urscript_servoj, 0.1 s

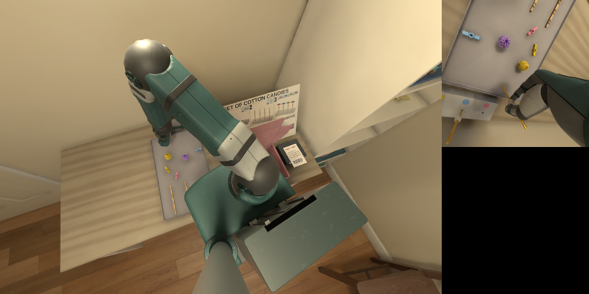R joints -24 52 116 -10 -124, 523 169 120, 76 -21 -62, -44 53 -72, 4, tips 15 32 124, 16 58 125, 6 45 63. Torso joints 795. Base. Head -30 66. Camera -8 144 943, 36 -20 -91, -49 -87 0
servoj([-0.4231, 0.9147, 2.0264, -0.1810, -2.1563])
rq_move(245)
set_thumb([0.015, 0.032, 0.124])
set_index([0.016, 0.058, 0.125])
set_middle([0.006, 0.045, 0.063])
set_torso([0.795])
set_base([0.000, 0.000, 0.0000])
set_head([-0.5150, 1.1480])

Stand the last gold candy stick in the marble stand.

servoj([-0.3506, 0.9568, 2.0198, -0.4084, -2.1115])
rq_move(255)
set_thumb([0.016, 0.039, 0.122])
set_index([0.017, 0.052, 0.123])
set_base([0.000, 0.000, 0.0004])
